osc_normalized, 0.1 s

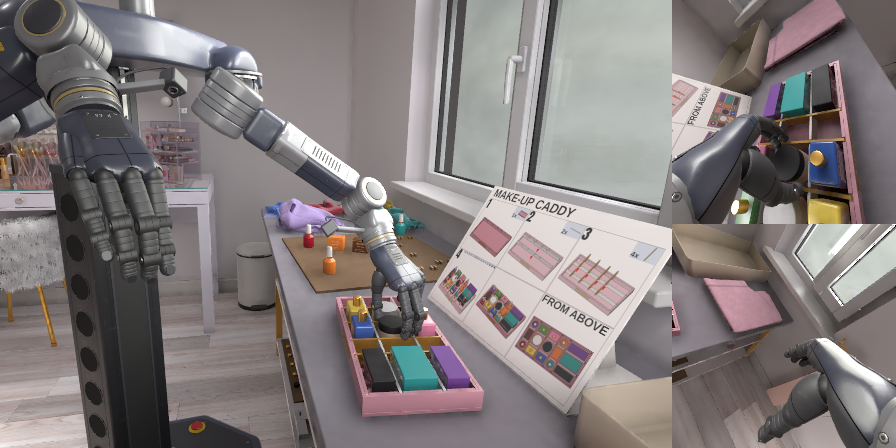R 401 -332 1013, 0 0 -100, 94 -34 0, 96, tips 15 -12 123, 21 106 124, 4 106 125, -13 107 122, -28 104 102. L 538 77 788, -1 0 -100, -89 45 1, 61, tips 15 -9 125, 24 -87 125, 6 -84 126, -10 -41 62, -22 -40 56. Base. Camera 762 -610 1143, -43 87 -24, 89 45 2

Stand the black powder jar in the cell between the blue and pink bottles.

[0.000, 0.000, 0.000, 0.000, 0.000, 0.000, -1.00, 0.000, 0.000, 0.000, 0.000, 0.000, 0.000, 0.000, 0.000, 0.000, 0.000, 0.000, 0.000, 0.000, 0.000, 0.000, -0.001, 0.001, 0.008, 0.000, 0.000, 0.000, -0.27, 0.000, 0.000, 0.000, 0.000, 0.006, 0.000, 0.000, 0.000, 0.000, 0.000, 0.000, 0.000, 0.000, 0.000, 0.000, 0.000, 0.000, 0.000]
